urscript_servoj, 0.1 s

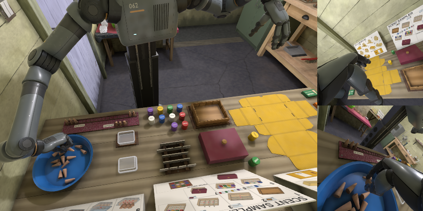R joints 9 59 -12 67 92 -103 -140, 377 -519 873, 7 8 -99, -60 80 2, 4, tips 16 33 124, 25 61 125, 6 44 70, -13 40 63. L joints -25 60 57 126 -106 92 -167, 372 420 1226, 1 0 -100, -98 -17 -1, 96, tips 17 13 122, 29 -106 123, 6 -107 125, -18 -107 121. Torso joints 786. Base. Camera 795 -207 1551, -59 21 -78, 35 94 -1
servoj([0.1614, 1.0337, -0.2103, 1.1738, 1.5970, -1.7943, -2.4402]) # right
rq_move(245) # right
set_thumb([0.016, 0.033, 0.124]) # right
set_index([0.025, 0.061, 0.125]) # right
set_middle([0.006, 0.044, 0.070]) # right
set_ring([-0.013, 0.040, 0.063]) # right
servoj([-0.4406, 1.0469, 0.9909, 2.2033, -1.8559, 1.6038, -2.9123]) # left
rq_move(0) # left
set_thumb([0.017, 0.013, 0.122]) # left
set_index([0.029, -0.106, 0.123]) # left
set_middle([0.006, -0.107, 0.125]) # left
set_ring([-0.018, -0.107, 0.121]) # left
set_torso([0.786])
set_base([0.000, 0.000, 0.0000])

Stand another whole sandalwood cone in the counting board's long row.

servoj([-0.0319, 1.0783, -0.0386, 1.3763, 1.7103, -1.6968, -2.1573]) # right
rq_move(255) # right
set_thumb([0.017, 0.037, 0.123]) # right
set_index([0.025, 0.057, 0.124]) # right
set_ring([-0.013, 0.040, 0.062]) # right
servoj([-0.4411, 1.0459, 0.9924, 2.2044, -1.8555, 1.6043, -2.9125]) # left
set_base([0.000, 0.000, -0.0003])
